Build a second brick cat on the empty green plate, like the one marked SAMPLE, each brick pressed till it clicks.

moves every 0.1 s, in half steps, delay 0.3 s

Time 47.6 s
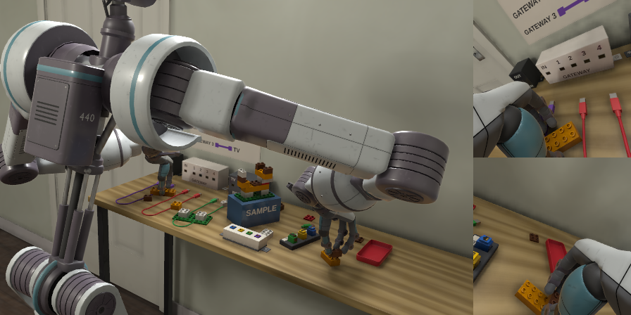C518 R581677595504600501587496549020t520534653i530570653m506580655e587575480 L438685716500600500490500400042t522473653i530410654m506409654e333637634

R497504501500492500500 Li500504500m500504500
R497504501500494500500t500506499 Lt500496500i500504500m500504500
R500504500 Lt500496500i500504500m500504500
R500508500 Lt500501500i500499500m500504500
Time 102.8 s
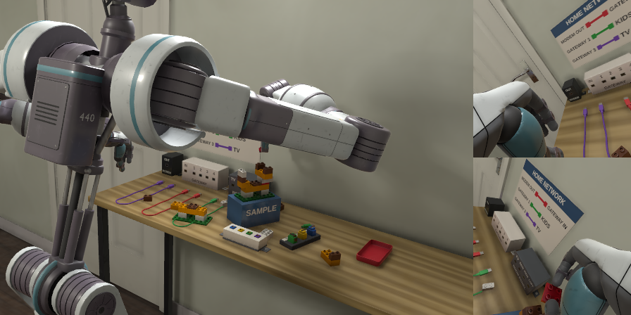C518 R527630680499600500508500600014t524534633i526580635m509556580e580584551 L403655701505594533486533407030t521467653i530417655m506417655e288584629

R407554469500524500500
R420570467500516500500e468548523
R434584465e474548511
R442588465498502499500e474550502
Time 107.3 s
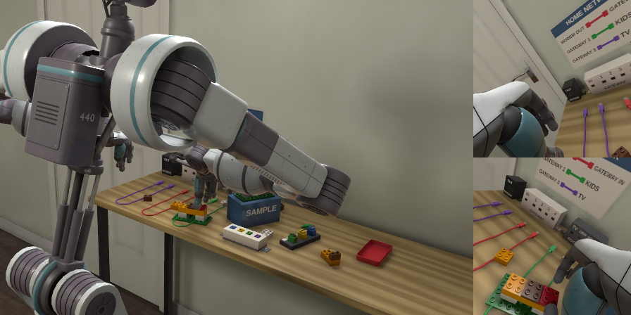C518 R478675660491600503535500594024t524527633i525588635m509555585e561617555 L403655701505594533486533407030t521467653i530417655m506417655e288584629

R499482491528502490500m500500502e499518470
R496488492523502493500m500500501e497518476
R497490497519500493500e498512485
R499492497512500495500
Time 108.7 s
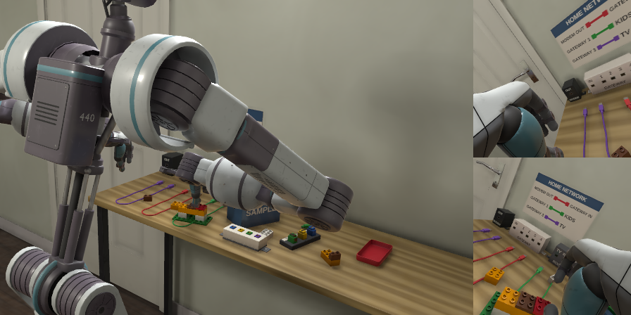C518 R478668659501594535534467588024t525528633i525589635m509555593e562622546 L403655701505594533486533407030t521467653i530417655m506417655e288584629

Rt507571458i511546477m500617490
Rt492548467i508517488
Rt483524484i505507493m501513490
Rt491503501i498490510m500489508
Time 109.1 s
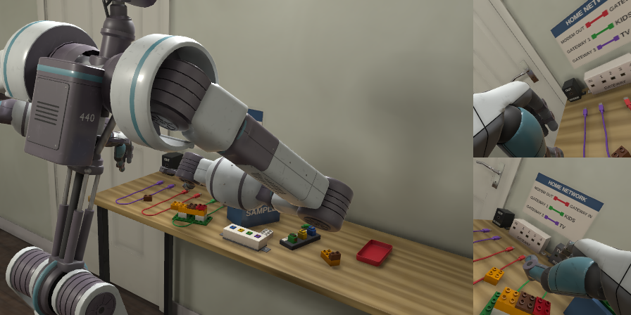C518 R478668659501594535534467588044t591591615i531664632m505648654e561622546 L403655701505594533486533407030t521467653i530417655m506417655e288584629

Rt494484513i489455530m499443525
Rt489466517i488414534m500393501
Rt475452511i494403517m502394460
Rt461446496i500436502m503434444
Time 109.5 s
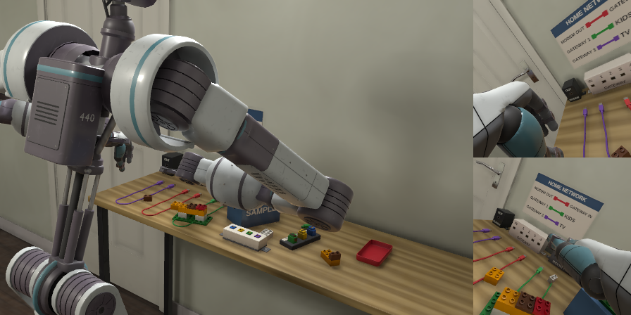C518 R478668659501594535534467588026t575625594i535668629m506675639e562622546 L403655701505594533486533407030t521467653i530417655m506417655e288584629

Rt470461495i501471496
Rt483480494i500493498
Ri500497499m501499493
R500502500t498498498m500500494
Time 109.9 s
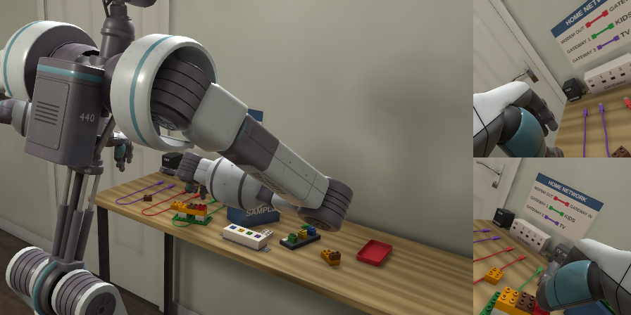C518 R478668659501594535534467588000t544568606i525567656m508557604e562622546 L403655701505594533486533407030t521467653i530417655m506417655e288584629

R500508500t497498497i501495499
R500512500t497498498
R500512500
R500512500i500499500
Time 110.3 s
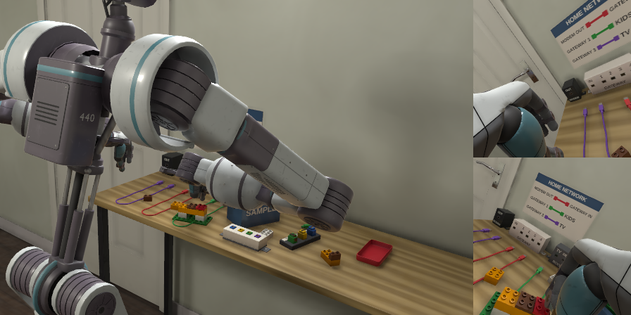C518 R478669659501594535534467588000t532556602i525564655m508554594e562622546 L403655701505594533486533407030t521467653i530417655m506417655e288584629

R500512500i500499500
R500512500i500499500
R500512500
R499514497
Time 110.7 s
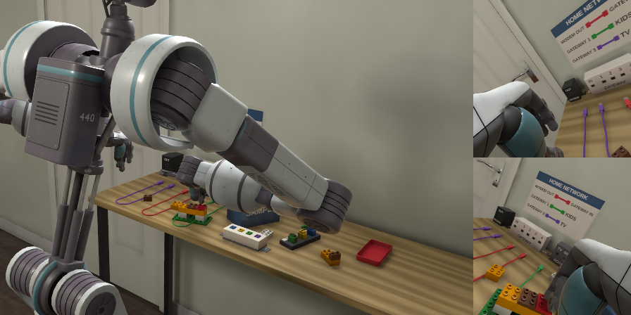C518 R478671659501594535534467588000t530555600i526560654m508554593e561623545 L403655701505594533486533407030t521467653i530417655m506417655e288584629

R499516497
R501522498
R500524500e497502501
R500528500
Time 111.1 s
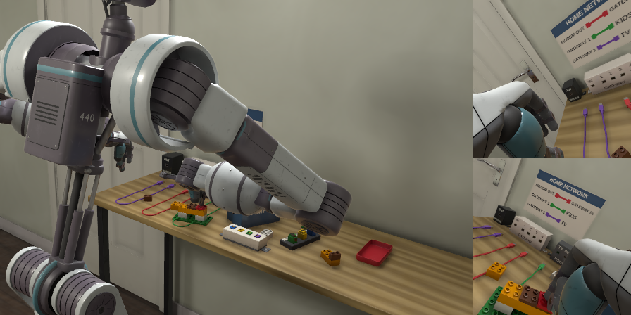C518 R478673659501594535534467588000t529554600i526561654m508554593e560624545 L403655701505594533486533407030t521467653i530417655m506417655e288584629

R502528501
hold
hold
hold
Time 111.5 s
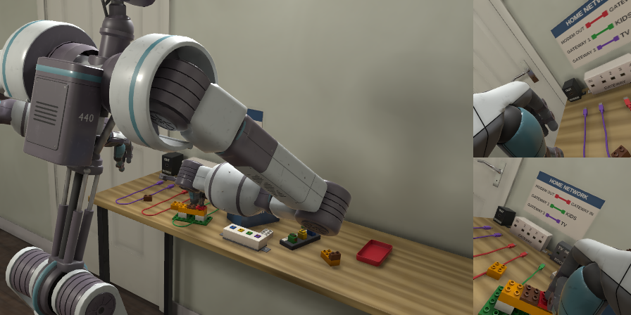C518 R478673659501593536534466587000t529554600i526561654m508554593e560624545 L403655700505594533486533407030t521467653i530417655m506417655e288584629

R501518503
R501508503i500497499
R501498503
R502490501
R500478500i501497499
R502470501i500499500e508484509
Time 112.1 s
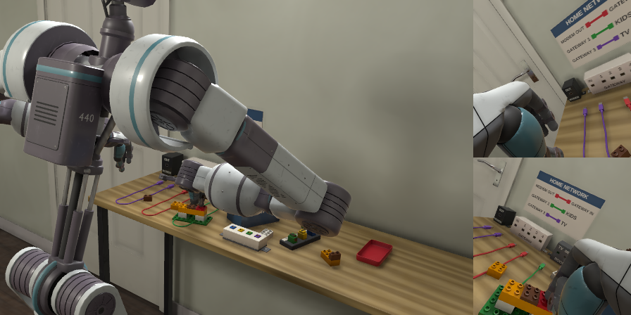C518 R478673659501593536534466588000t529554600i526561654m508554593e560625544 L403655700505594533486533407030t521467653i530417655m506417655e288584629

R505470497i500501500e510482507
R512474495e513482500
R514482496
R511490497i500499500
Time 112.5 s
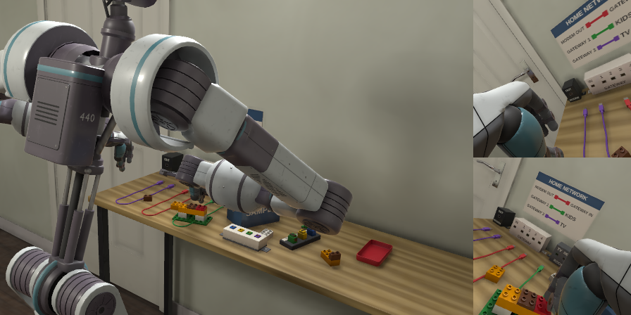C518 R478670659501594535534467588000t529554600i526559653m508554593e561623545 L403655701505594533486533407030t521467653i530417655m506417655e288584629

R505496497i500498500
R503498499i500499500
hold
Ri500501500
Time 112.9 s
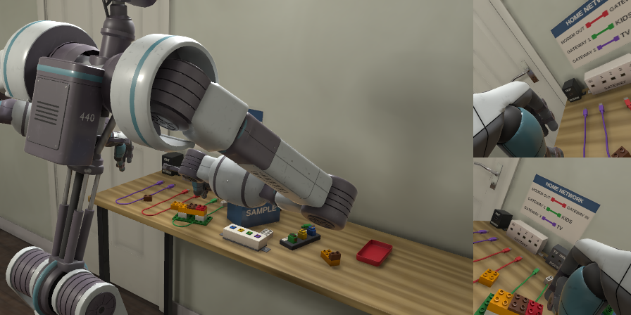C518 R480666658501594535534467588000t529554600i526560654m508554593e564620545 L403655701505594533486533407030t521467653i530417655m506417655e288584629

hold
hold
hold
R498502499i500501501
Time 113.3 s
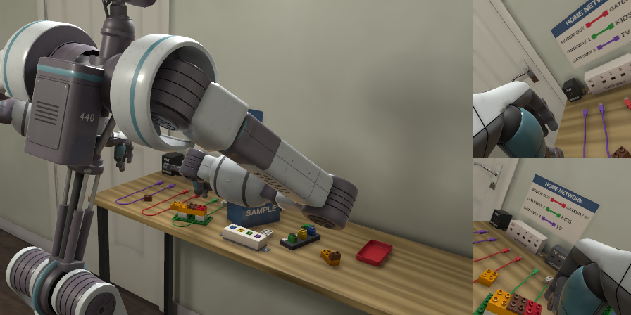C518 R481665658501594535534467588000t529554600i526560654m508554593e564620544 L403655701505594533486533407030t521467653i530417655m506417655e288584629

hold
hold
hold
Ri500499500e494512492
Re484532478
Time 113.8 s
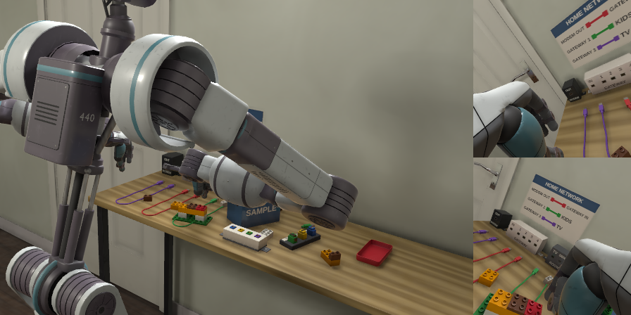C518 R480665658501594535534467588000t529554600i526560654m508554593e564620544 L403655701505594533486533407030t521467653i530417655m506417655e288584629

Ri500499500e472548468
Re467552465
Re465552464
R501502498e461552463
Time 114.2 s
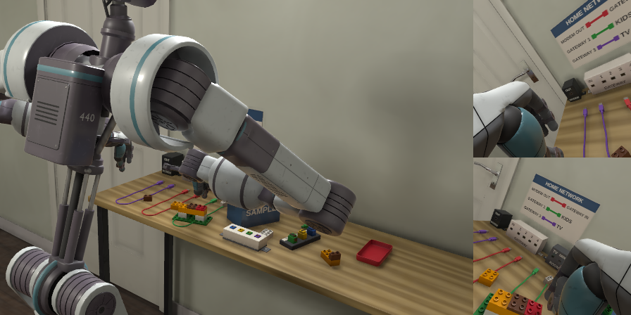C518 R480665658501594534534467588000t529554600i526560654m508554593e562623542 L403655701505594533486533407030t521467653i530417655m506417655e288584629

Re459552464
Re456550465
R498502499e454550467
Re451548468
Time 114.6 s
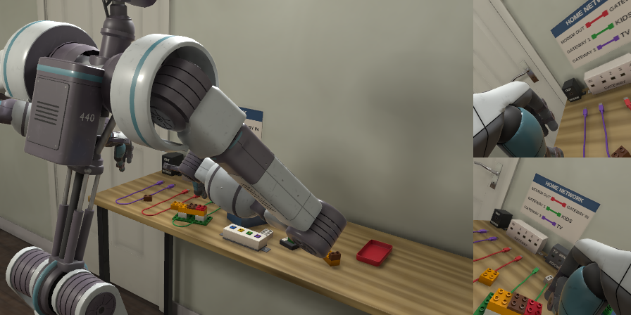C518 R481665658501594534534468588000t529554600i526560654m508554593e555634535 L403655701505594533486533407030t521467653i530417655m506417655e288584629

Re447548469
Re444546470
Re451538474
hold
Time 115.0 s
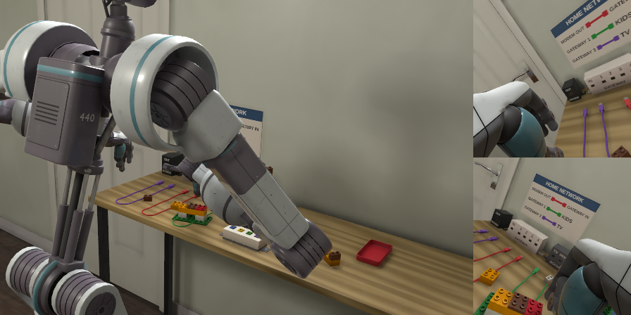C518 R480666658501594534534468588000t529554600i526560654m508554593e546644528 L403655701505594533486533407030t521467653i530417655m506417655e288584629

R500500500501500498500
hold
hold
Rt500501502i499502501
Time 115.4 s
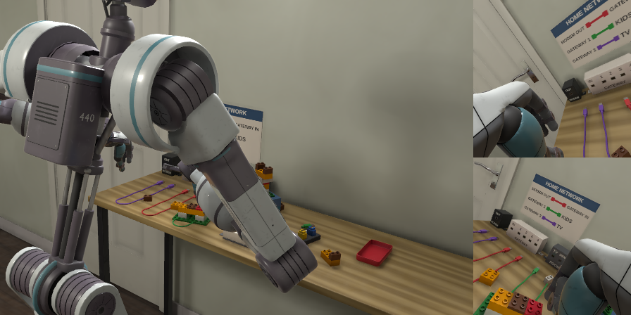C518 R480665658501594535534467588000t529554600i526560654m508554593e538651523 L403655701505594533486533407030t521467653i530417655m506417655e288584629

Rt499500515i498518504m500501511
Rt496482543i499538505m499511535
Rt493449550i503558500m498544555
Rt494435533i504551496m498570546
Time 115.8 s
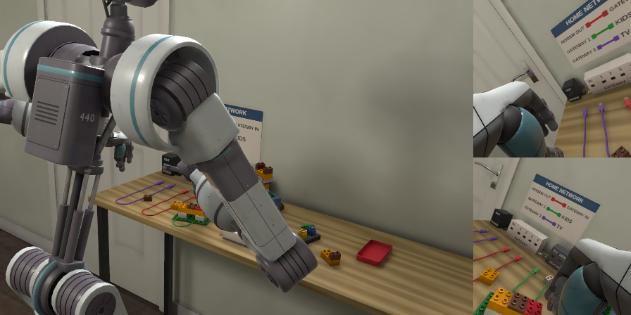C518 R480665658501594535534467588000t529555601i525562654m508554593e538651524 L403655701505594533486533407030t521467653i530417655m506417655e288584629

Ri505531495m499561523
Rt499478498m500532504
Rt500493498m500512499
hold
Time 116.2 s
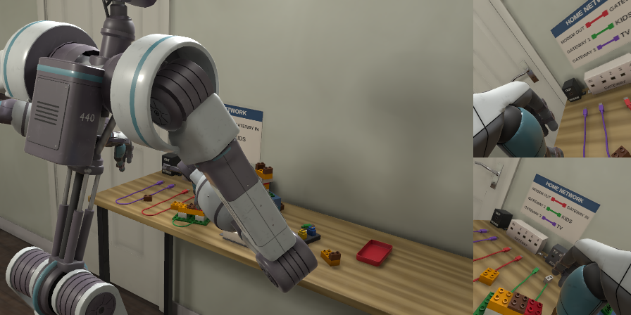C518 R480666658501594535534467588096t522500655i528624655m506609654e538651524 L403655701505594533486533407030t521467653i530417655m506417655e288584629

hold
Rt500499500m500501500
hold
R501498498500498500500t500507501i500498500m500496500 L503504499
R505492489499494497500t500511501i500495500m500493500 L513514493499498497500
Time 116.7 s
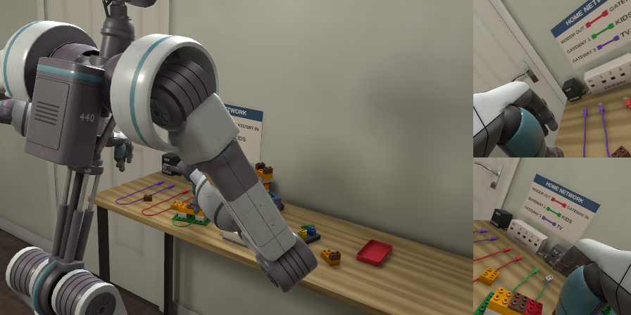C518 R480665658501594535534467588119t522487652i530628654m506630654e538651524 L403655701505594533486533407030t521467653i530417655m506417655e288584629

R510482480497488495500t500513501i500493500m500490500 L523526486499494496500
R518472470496480492500t499511500i500495498m500490500 L538542480500490494500
R523462461497472491500t499511500i500496498m500489500 L550552474500490494500
R525456453495468488500t500511500i500495499m500489500 L555558471498490493500e552622466
R526454450495466488500t500511500i500493500m500489500 L553556472499490491500e552604468
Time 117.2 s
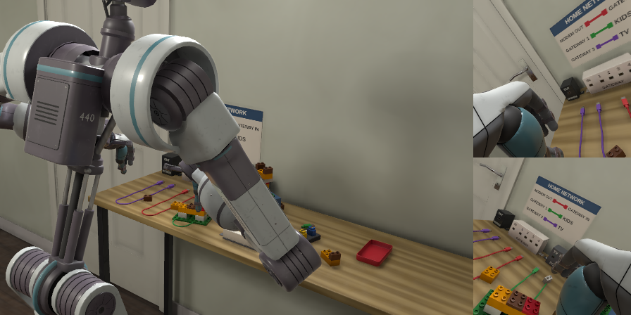C518 R481664655502594534530467590104t522497653i529620656m506623654e541649522 L405658699505594532488533406030t521467653i530417655m506417655e289591627

R529456453495466488500t500511500i500490500m500489500 L545550476499490491500e547586471
R531462455493466487500t500510500i500490500m500489500 L538542478500492494500e539568475
R533468460493464489500t500509500i500489500m500489500 L526528485e529544482
R536476465493464489500t500508500i500489500m500490500 L518518491499498497500
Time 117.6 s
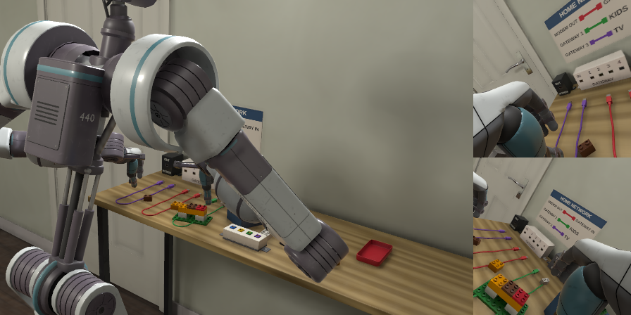C518 R486655646503595532507468594080t521511653i529612655m506609654e555638517 L416669694508594532497532405030t521467653i530417655m506417655e299616620

R539486470493464489500t500501500i500489500m500495500
R539492475493464489500t500501500i500495500m500496500
R543496478492466491500t500502500i500495500m500497500
R544498478492466491500t500503500
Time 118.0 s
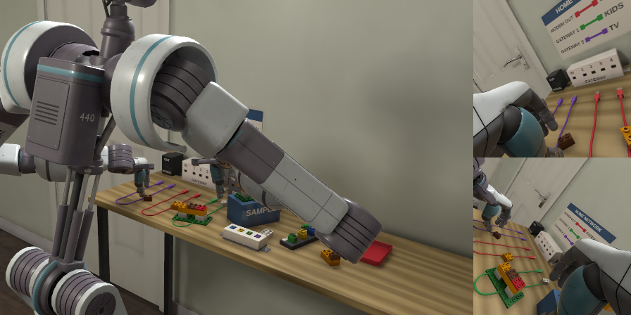C518 R493649638504595529481472594054t521523653i529598655m506595654e570621510 L422676691509594532501532405030t521467653i530417655m506417655e305627616

R544500478495464490500t500502500m500499500
R546502481495464490500t500499500
R547512483492466491500t500501500
R548520488492466491500t500505499i500497499m500499500e521440498
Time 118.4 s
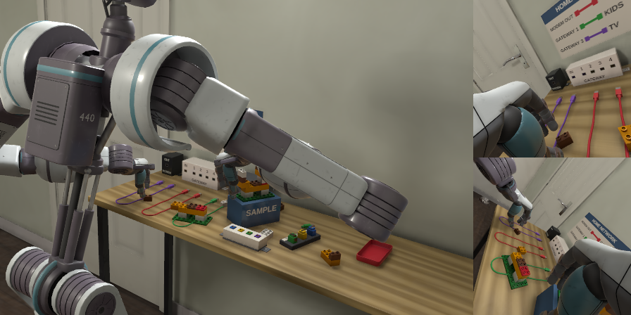C518 R501648632505596526456479587046t521525653i529591655m506591654e580605504 L422676690510594531502531405030t521467653i530417655m506417655e306627616

R552532493492464491500t500501500i501500500m500501500
R554542500492464491500m500499500
R556556503492466491500
R555562505492466491500
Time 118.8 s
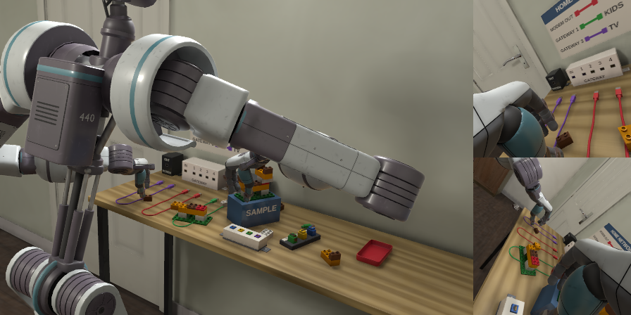C518 R510651628506597524434486574043t521526653i529589654m506590654e585592501 L422676690510594531502531405030t521467653i530417655m506417655e306627616

R555562507492466491500
R550558507494470492500
R542550505494474492500
R532540504496480492500
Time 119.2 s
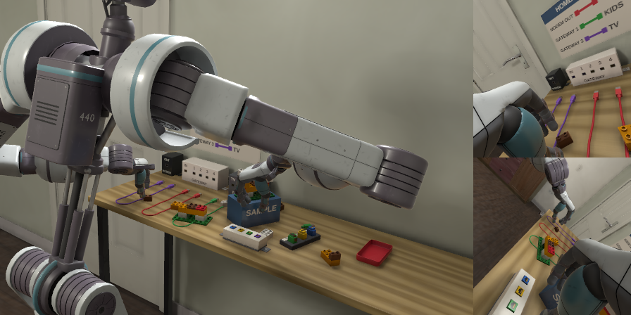C518 R521661628507598521417494555043t521526653i530590654m506590654e587588504 L422676690510594531502531405030t521467653i530417655m506417655e306627616

R522528505497486495500
R514520502499492497500
R506508500499496497500
R503502499
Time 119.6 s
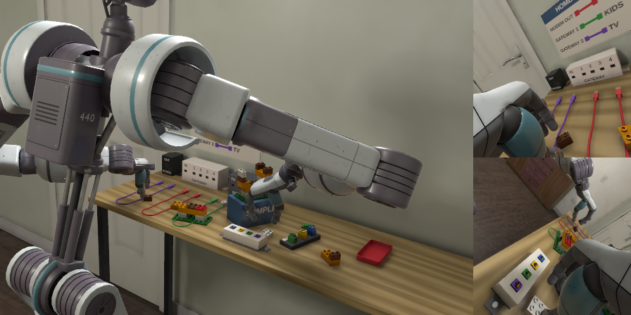C518 R530672630508598519408500538043t521526653i530590654m506590654e586590509 L423676690510594531502531405030t521467653i530417655m506417655e306627616

hold
hold
L502502507495498503500
L504504514489498503500
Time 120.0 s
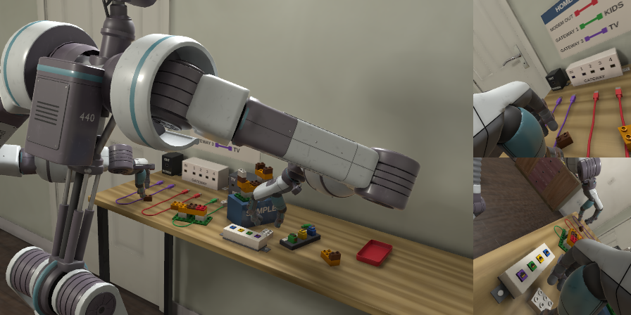C518 R532674630509598519406502535043t521526653i530590654m506590654e586591510 L423676690510594531502531405030t521467653i530417655m506417655e306627616

L507506523482498505500
L510508528477498507500
L511508531472496508500
L511508531472496508500
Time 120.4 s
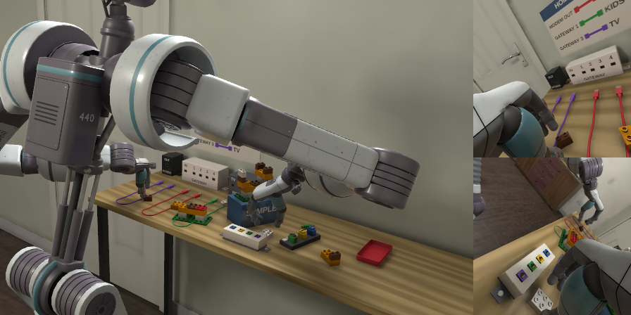C518 R532674630509598519406502535043t521526653i530590654m506590654e586591510 L423677691509596528502528404030t521467653i530417655m506417655e307627617

L509506526477498507500
L507508519481498507500
R500500500 L505514512489500503500e517502518
L504520508493500502500t500498500i500502500m500502500e510502509
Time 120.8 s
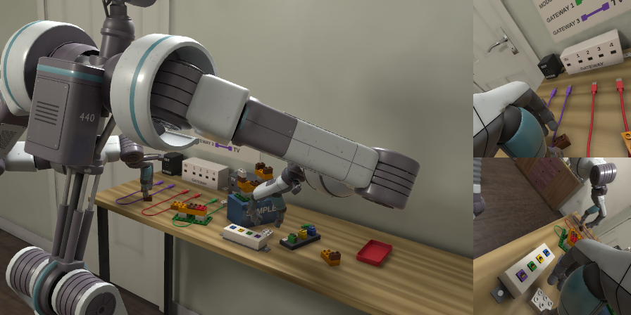C518 R532674630509598519406502535043t521526653i530590654m506590654e586591511 L425679697503599510504510401030t521467653i530417655m506417655e314629625

L501524504
L499520502t500497500i500503500m500502500
L498516499t500495500i500505500m500505500
L500508500t500495500i500506500m500506500
